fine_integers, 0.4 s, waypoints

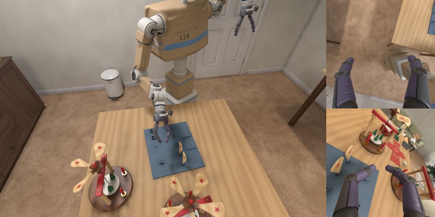R 476 -530 188, 75 -46 -47, -17 -83 53, 22, tips 0 -19 146, 0 19 147. L 290 301 459, 33 -11 -94, -23 -97 3, 126, tips 0 75 146, 0 -74 147. Base. Camera 882 -809 920, -57 40 -71, 61 80 -3
47646,-52984,18794,22878,1121,11280,2202,0,-1945,14617,0,1918,14655,29009,30120,45901,30045,-3440,5320,12610,0,7457,14601,0,-7409,14653,0,0,0

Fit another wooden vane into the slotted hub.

47360,-42569,11932,25106,-4426,12922,2193,0,-1912,14567,0,1917,14702,29014,30192,45886,30039,-3440,5316,12610,0,7458,14600,0,-7410,14652,6,8,-2
